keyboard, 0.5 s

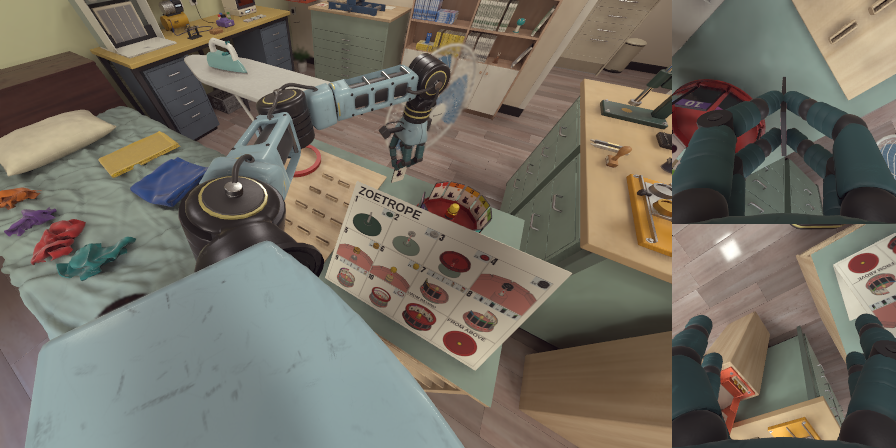R 423 269 -68, 0 100 0, -52 0 85, 112, tips 19 -66 131, 19 66 131, -19 66 131, -19 -66 131. L 188 418 518, 0 100 -1, -35 1 94, 0, tips 18 7 131, 19 -7 131, -19 -7 131, -19 7 130. Base. Head 59 54. Camera 624, 0 81 59, 100 0 0

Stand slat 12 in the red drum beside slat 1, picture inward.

R> s1 L> d63 r1 s7 q13
